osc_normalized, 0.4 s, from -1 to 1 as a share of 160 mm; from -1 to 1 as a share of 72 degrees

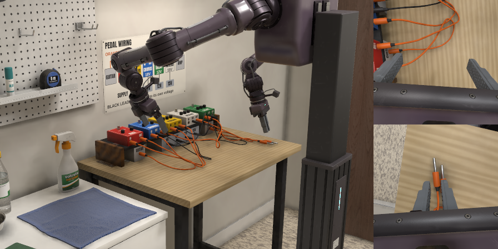R 312 -300 64, -30 -9 -95, -30 96 0, 17. L 445 267 182, -10 -46 -88, -98 21 0, 110. Base. Camera -833 1639 741, 61 -74 -28, -77 -64 1

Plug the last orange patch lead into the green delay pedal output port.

[-0.223, -0.070, -0.136, 0.003, -0.003, 0.012, 0.69, 0.000, 0.000, 0.000, 0.000, 0.000, 0.000, -1.00, 0.000, 0.000, 0.000]
